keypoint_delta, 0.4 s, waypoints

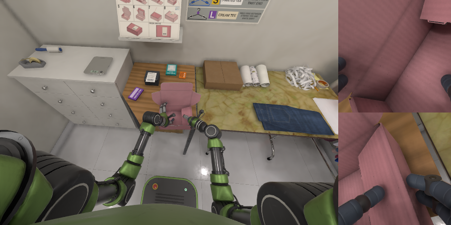R 142 742 441, -10 73 68, 90 36 -25, 30, tips 0 -20 141, 12 22 143, -12 32 145. L -1 740 490, 26 49 83, 46 69 -56, 113, tips 0 66 146, 12 -65 146, -12 -64 147. Base. Camera 1543, 0 84 55, 100 0 0

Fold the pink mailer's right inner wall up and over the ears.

R491511510499515489533499499t500490503i500507502m500501501 L501513497500513493494493507t500527488i500500500m500500500 B500500500
